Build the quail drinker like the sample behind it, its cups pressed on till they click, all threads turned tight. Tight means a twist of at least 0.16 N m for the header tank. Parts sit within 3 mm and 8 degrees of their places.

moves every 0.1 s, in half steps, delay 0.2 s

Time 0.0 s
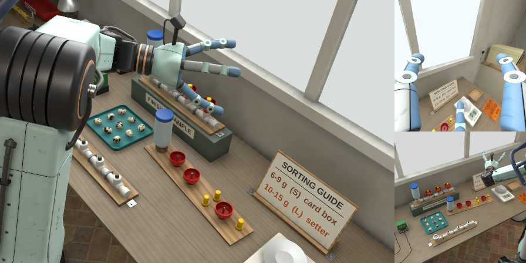C540 R525606422600507494492539408142t500418647i571541647m429541647e461567346

hold
B500502500
B501506500
B502512500
B504518500
B505524500
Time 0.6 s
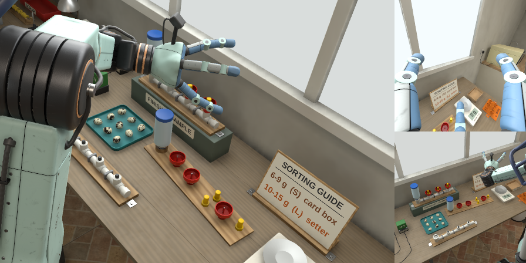C540 R524606423600507494492539408142t500418647i571541647m429541647e461567347

B505528500
B505531500
B506533500
B507535500
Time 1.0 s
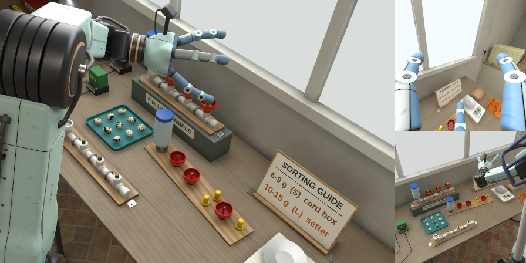C540 R519606433600507494492539408142t500418647i571541647m429541647e456567356

B507535500
B506534500
B505531500
B505527500
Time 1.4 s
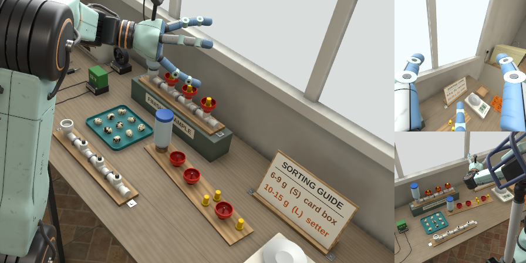C540 R512606448600507494492539408142t500418647i571541647m429541647e450567370

B504524500
B503519500
B503513500
B502507500
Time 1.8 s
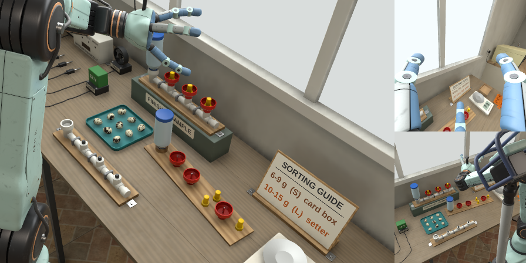C540 R507606458600507494492539408142t500418647i571541647m429541647e444567381

hold
hold
hold
hold
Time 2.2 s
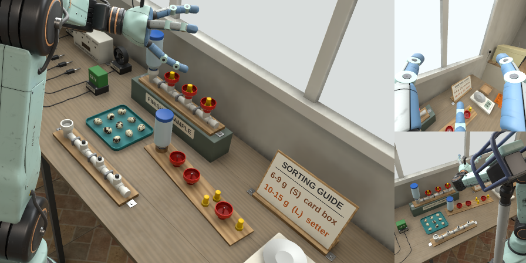C540 R506606460600507494492539408142t500418647i571541647m429541647e442567384

hold
R500504500
R500516500e500516500
R500532500e500534498
R498542500e502546498
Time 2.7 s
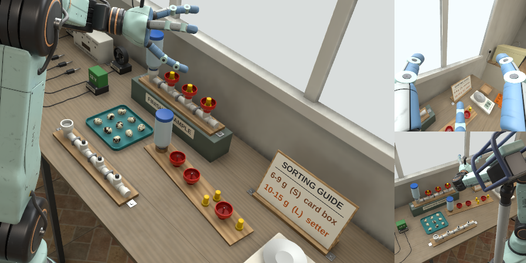C540 R506607460600507494492539408142t500418647i571541647m429541647e442567384

R498548498e502546500
R502550500e502544502
R502546502e502542502
R500542500e502540500
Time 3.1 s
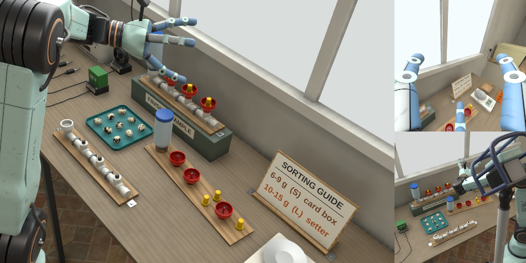C540 R506616460600507494492539408142t500418647i571541647m429541647e443576385

R500538500e502538498
R500538500e502538500
R500534500e502538498
R500520500e503534494
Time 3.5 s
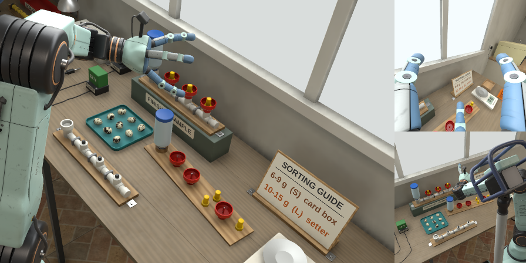C540 R506625460600507494492539408142t500418647i571541647m429541647e443585385

hold
hold
hold
hold
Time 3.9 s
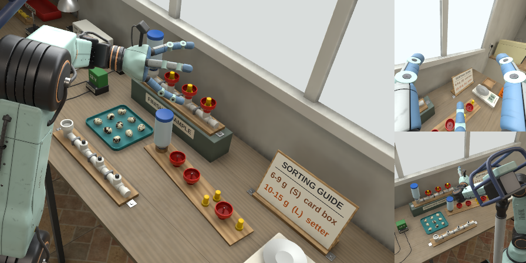C540 R506630460600507494492539408142t500418647i571541647m429541647e444591384

hold
R502512502499506508500t500509500i492495500m508495500
R503524507499512516500t500512500i490494500m510494500
R505544517498520532500t500511500i491495500m509495500
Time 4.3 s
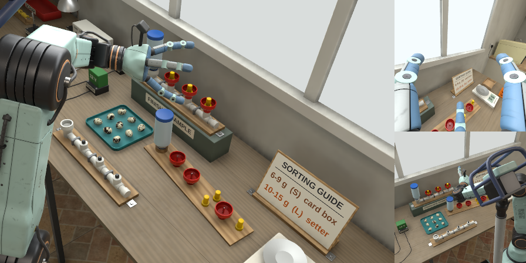C540 R506630460600507494492539408142t500418647i571541647m429541647e444591384

R506564525499528549500t500508499i491495499m509495499
R502586537505534564500t500506500i491495500m509495500
R496598548509534575500t500505500i491495500m509495500
R488598559516530580500t500506500i490494500m510494500
